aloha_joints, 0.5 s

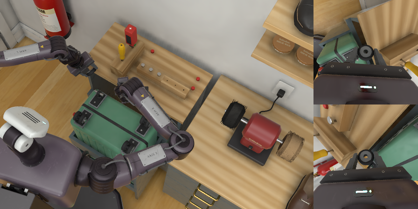R joints 73 51 -76 112 -68 -27 24, 541 -134 911, 48 19 -86, -76 -40 -52, 49. L joints 92 30 -96 88 -64 -3 18, 581 50 910, 26 -26 -93, 71 -60 36, 49. Torso joints 690. Base. Camera -173 -445 2448, 40 9 -91, 28 -96 3
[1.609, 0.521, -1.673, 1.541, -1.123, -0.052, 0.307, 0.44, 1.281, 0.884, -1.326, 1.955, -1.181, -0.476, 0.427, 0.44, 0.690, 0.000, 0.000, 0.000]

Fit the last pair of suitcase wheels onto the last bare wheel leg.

[1.405, 0.564, -1.527, 1.327, -1.169, 0.429, 0.507, 0.36, 1.106, 0.828, -1.200, 1.822, -1.064, -0.093, 1.012, 0.35, 0.689, 0.000, 0.000, 0.000]
